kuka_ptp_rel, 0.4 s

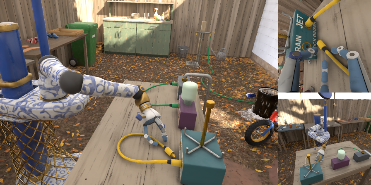R joints 49 83 70 99 -141 83 -69, 674 -182 37, 55 -61 -58, -38 43 -82, 42, tips 0 -29 147, 25 15 147, -26 15 147. Torso joints 506. Base. Camera 688 -895 607, -15 89 -44, 98 18 3

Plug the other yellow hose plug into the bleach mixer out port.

PTP_REL {A1 -0.34, A2 1.92, A3 -0.73, A4 -5.17, A5 -1.47, A6 -4.07, A7 -2.66}
GRIP(25.4)
SET_thumb({thumb_x 0.0, thumb_y 6.4, thumb_z 0.0})
SET_index({index_x -5.2, index_y -3.1, index_z 0.0})
SET_middle({middle_x 5.1, middle_y -2.1, middle_z 0.0})
SET_torso({t1 -1.0})
